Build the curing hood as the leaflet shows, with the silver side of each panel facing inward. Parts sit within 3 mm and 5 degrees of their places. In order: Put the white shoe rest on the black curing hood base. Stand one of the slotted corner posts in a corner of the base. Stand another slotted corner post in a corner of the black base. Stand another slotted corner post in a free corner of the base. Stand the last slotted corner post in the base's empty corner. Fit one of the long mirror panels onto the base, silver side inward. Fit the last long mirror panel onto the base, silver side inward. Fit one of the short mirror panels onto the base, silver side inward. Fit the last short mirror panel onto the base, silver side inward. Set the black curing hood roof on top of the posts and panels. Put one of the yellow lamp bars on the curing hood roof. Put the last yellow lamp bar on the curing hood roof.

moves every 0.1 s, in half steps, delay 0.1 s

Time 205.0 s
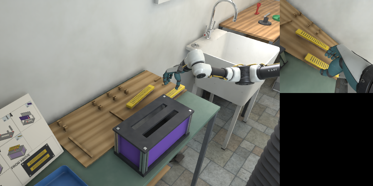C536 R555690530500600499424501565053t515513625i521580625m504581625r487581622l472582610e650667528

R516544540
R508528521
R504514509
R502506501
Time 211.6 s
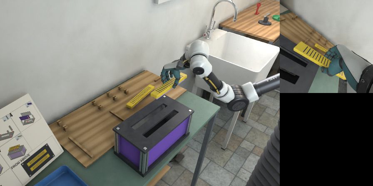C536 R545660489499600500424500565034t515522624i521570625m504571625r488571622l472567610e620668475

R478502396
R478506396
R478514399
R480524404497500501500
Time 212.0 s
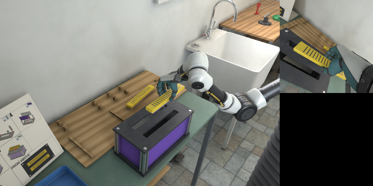C536 R539661463499600499424500565034t515522624i521570625m504571625r488571622l472567610e620664455

R482532420
R487534439
R494530464
R500524481
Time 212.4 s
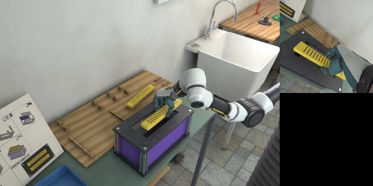C536 R535669447499600498424500564034t515522624i521570625m504571625r488571622l472567610e622662444

R501516494
R502506497
Rt501514497m501495498
hold
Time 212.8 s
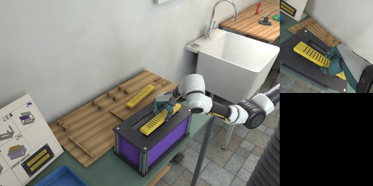C536 R534673446499600498424500565034t515522624i521570625m504570625r488571622l472567610e623663443

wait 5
R504494500
hold
R504496500
hold
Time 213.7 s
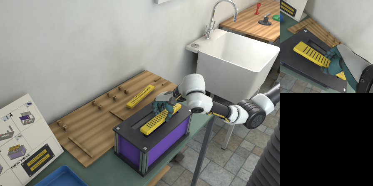C536 R534672446499600498424500565034t515522624i521570625m505570625r488571622l472567610e623663443

hold
R504496498502500501500
R502496497502502501500
R502498497503504499500
R502498497
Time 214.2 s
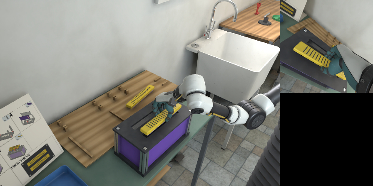C536 R534673446498600499424500565034t515522624i521570625m505570625r488571622l472567610e623663443

R502498497503502499500
R504500498
R503500499
R503504499
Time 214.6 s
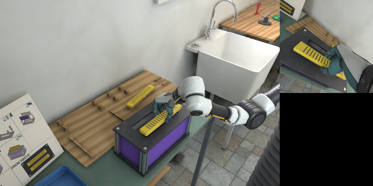C536 R534673446499600501425499566034t515522624i521570625m505570625r488571622l472567610e623663442

R503506499
R503510499
R503510499
R503510499
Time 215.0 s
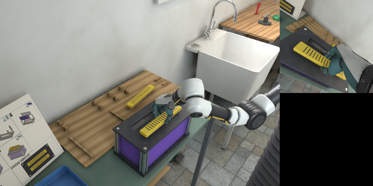C536 R534675446499600501425499566034t515522624i521570625m505570625r488571622l472567610e624664442

R503506499
R503502499
Rt502514497i499491497m500496499
hold
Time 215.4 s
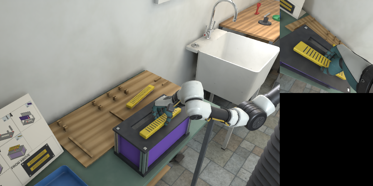C536 R534678446499600501425499566034t515522624i521570625m505570625r488570622l472567610e624665443

R504498498
hold
Rt501511498i499493499m500497499
R503498499t500504500i500498500m500499500r500499500
Rt500499500i500501500m500501500r500501500l500501500
Rt500497500i500503500m500503500r500504500l500504500
Rt500495500i500505500m500505500r500506500l500506500
Rt500495500i500506500m500506500r500506500l500512500
Ri500504500
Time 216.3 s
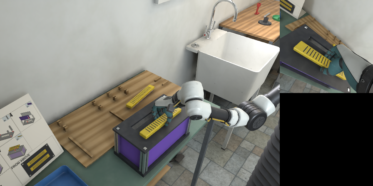C536 R534678446499600501425499566040t515519625i521573625m505573625r488574622l472571610e624665443

hold
Rt499500500
Rt500501500
hold
Rt500501500
hold
Rt500497500i500503500m499503500r499504500l501503499
R503490499
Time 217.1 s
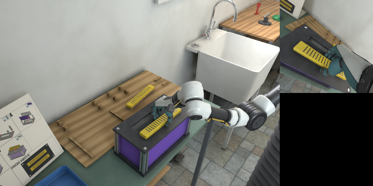C536 R534678446499600501425499566046t515516625i521577625m505577625r488577622l472580610e625665443

R503482499
R503472499m500501500r500501500l500501500
R504464498
R502458497
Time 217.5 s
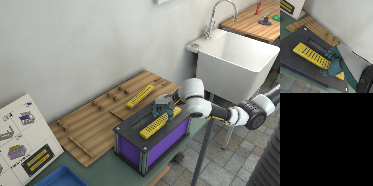C536 R534675446499600501425499566052t515513625i521580625m504580625r487581622l473583609e624664442

R501460498
R503470499
R503478499
hold
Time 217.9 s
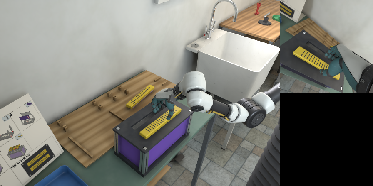C536 R534668446499600501425499566052t515513625i521580625m504580625r487581622l473583609e622660442

hold
hold
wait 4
B503498501
B511492502
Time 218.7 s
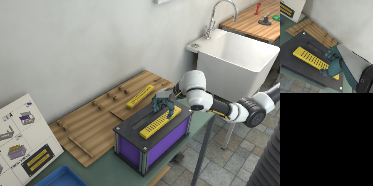C536 R534667446499600501425499566052t515513625i521580625m504580625r487581622l473583609e621660442

B521484504
B526480505
B524482504
B515489502
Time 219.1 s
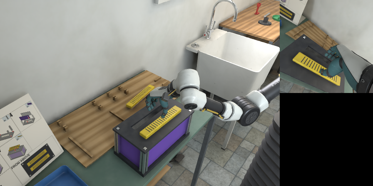C536 R526667447499600501424499566052t515513625i521580625m504580625r487581622l473583609e612659444

hold
hold
hold
hold
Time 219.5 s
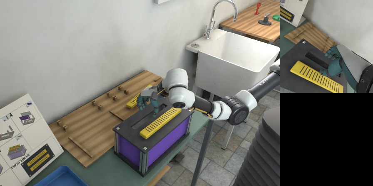C536 R521667448499600500424499565052t515513625i521580625m504580625r487581622l473583609e608660444

hold
hold
hold
hold
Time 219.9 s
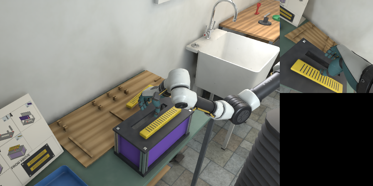C536 R520668449499600501424499565052t515513625i521580625m504580625r487581622l473583609e608659445

hold
hold
R502496513
R499498530
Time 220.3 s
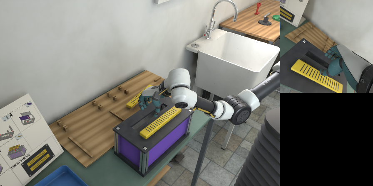C536 R521667448499600501424499565052t515513625i521580625m504580625r487581622l473583609e608660445

R496498554500498500500
R496496574500496500500
R497494591500496500500
R495494602500496500500
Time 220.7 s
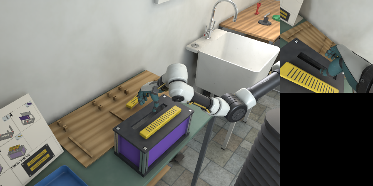C536 R520667459499600500423499564052t515513625i521580625m504580625r487581622l473583609e606662452

R495496606500496500500
R493496605500496500500
R494496604500496500500
R495498602500496500500
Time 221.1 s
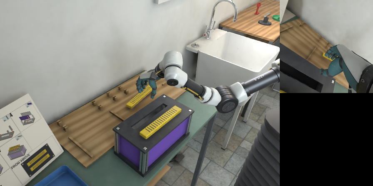C536 R518667482500600500421500562052t515513625i521580625m504580625r487581622l473583609e604664470

R495508599502496501500
R496524593502496501500
R496544586500496500500
R496556577
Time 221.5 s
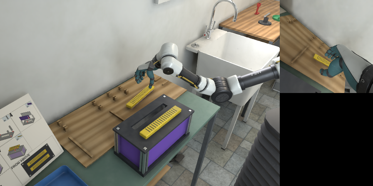C536 R517669501500600500420500560052t515513625i521580625m504580625r487581622l473583609e605664487

R497566572500498500500
R498572571
R498574571501498503500
R498570566501496503500
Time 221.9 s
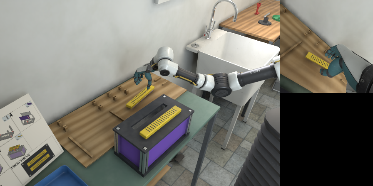C536 R515685520501600500418501558052t515513625i521580625m504580625r487581622l473583609e610667500

R499560553
R499544537
R502528520
R502512508
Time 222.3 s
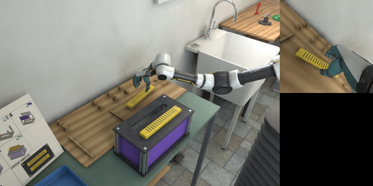C536 R514699532500600500417500556052t515513625i521580625m504580625r487581622l473583609e613667506

hold
hold
hold
hold
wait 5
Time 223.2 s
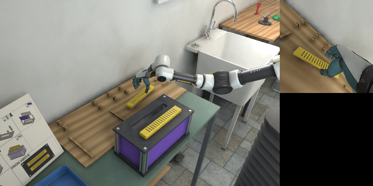C536 R514701534500600500417500556052t515513625i521580625m504580625r487581622l473583609e613668506

R503502499
R503512499
R503526499
R503534499
R503534499498498499500
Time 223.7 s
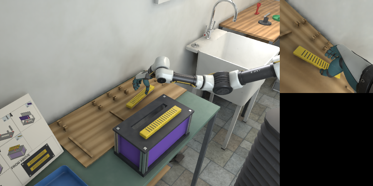C536 R514704534500600500417500556052t515513625i521580625m504580625r487581622l473583609e614668505

R503530499
R504520498500500500500
R504508498
hold
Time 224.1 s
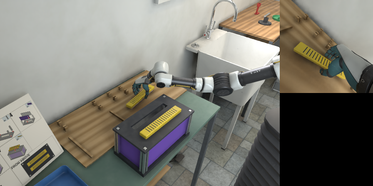C536 R514711534500600499417501556052t515513625i521580625m504580625r487581622l473583609e614669504

R503496499
R503496499
hold
Rt500505500i500495500m500495500r500495500l500494500
hold
Rt500505500m500495500r500495500l500494500
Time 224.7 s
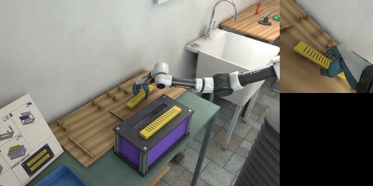C536 R514712534500600499417500556051t515514625i521579625m504580625r487580622l473582609e614669504

Rt500505500i500496500m500495500r500495500l500495500
Rt500504500i500496500m500495500r500495500l500494500
Rt500504500i500496500m500495500r500495500l500495500
Rt500505500i500496500m500495500r500495500l500495500
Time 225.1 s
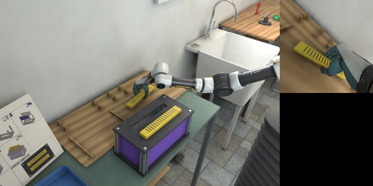C536 R514712534500600499417500556038t515520625i521573625m504573625r487573622l473574609e614669504

Rt500500499i500496500m501500500r500495500l500495500
Rt500504499i500499500m500499500l500497500
Rt500510498i500498499m500498499r500499500
Rt501517497i500496499m500497499r500498499
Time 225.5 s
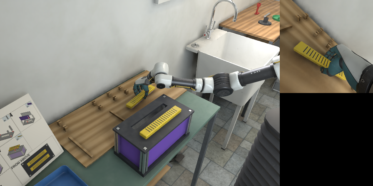C536 R514712534500600499417500556036t515519624i521570625m504571625r487569622l472568609e614669504

Ri500494499m500497499
Rt500515497i500493499m500496499
R503488499i500492499m500495499l500499500
R503478499
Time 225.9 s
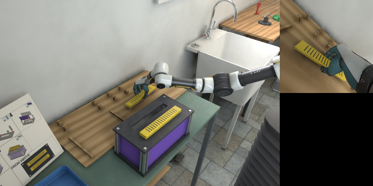C536 R514712534500600500417500556034t516522624i521571625m504571625r487570622l472568609e614669504

R503464499
R504456498
R504460498
R504470498
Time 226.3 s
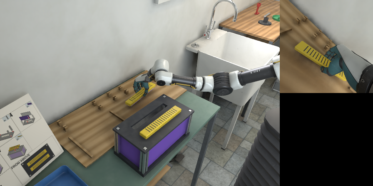C536 R514707534500600500417500556034t516522624i521571626m504570625r487569622l472567609e614668505

hold
R501490498
hold
hold
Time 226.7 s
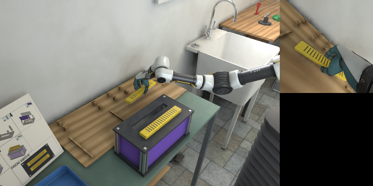C536 R514704534500600499417500556034t516522624i521571626m504570625r487569622l472567609e613668505

R506484490t498514497
R508468479
R507448465500502500500
R509430450
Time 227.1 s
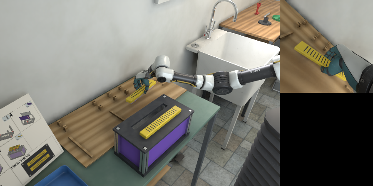C536 R514701532500600500417500556034t515522624i521571626m504570626r487570622l472567609e614668505

R509416438500502500500
R510408432
R510406432500502500500
R511410430
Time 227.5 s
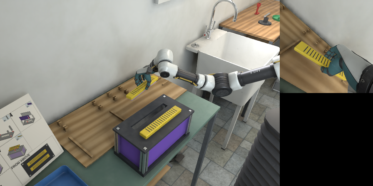C536 R516685520500600500418500557034t515522624i521571626m504570626r487570622l472567609e611667500

R512424421498502499500
R512442412498504499500
R513462403
R514480394500502500500
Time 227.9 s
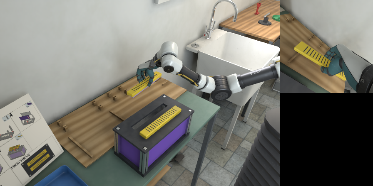C536 R518670503500600499419501559034t515522624i521571626m504570626r487570622l472567609e605664488

R516492391500504500500
R515494388499504502500
R515496388499504502500
R516500391
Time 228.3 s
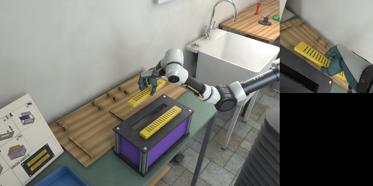C536 R520667483499600499421500561034t515522624i521571626m504570626r487570622l472567609e605665469

R516504407498502499500
R512510425
R508516456500502500500
R504518477
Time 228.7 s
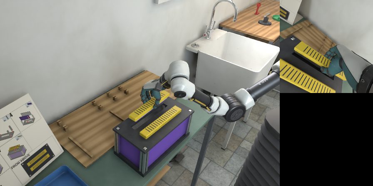C536 R522669460499600498422500562034t515522624i521571626m504570626r487570622l472567609e608665454

R502514492
R504506498
R504500498
R504496498
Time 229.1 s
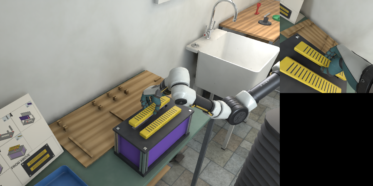C536 R523673457499600498422500563034t515522624i521571626m504570626r487570622l472567609e610666452

hold
hold
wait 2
R503496499499502502500
R503498499
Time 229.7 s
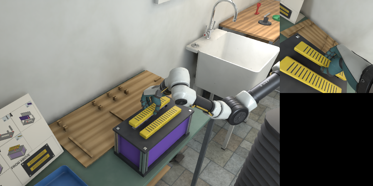C536 R523673457499600498422500563034t515522624i521571626m504570626r487570622l472567609e610667452

R502500497498502499500
R502502497498502499500
R503504499
R503508499
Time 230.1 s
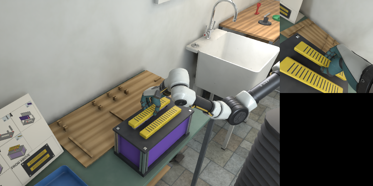C536 R523674457499600497423501564034t515522624i521571626m504570626r487570622l472567609e610667452

R503508499
R504508498
R504508498
R503504499
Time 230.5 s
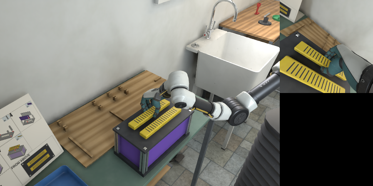C536 R523677457499600497424501564034t515522624i521571626m504570626r487570622l472567609e611668452

R503502499
hold
R504498498
hold
hold
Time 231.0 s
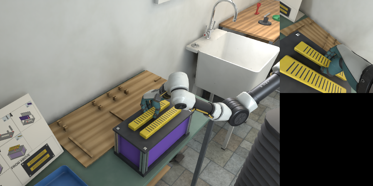C536 R523678457499600497424501564034t515522624i521571626m504570626r487570622l472567609e611669452

Rt499511498i500494499m500497499r501499500
R503498499t500504500i500498500m500499500
Rt500499500i500501500m500501500r500501500l500501500
Rt500497500i500503500m500503500r499503500l500504500
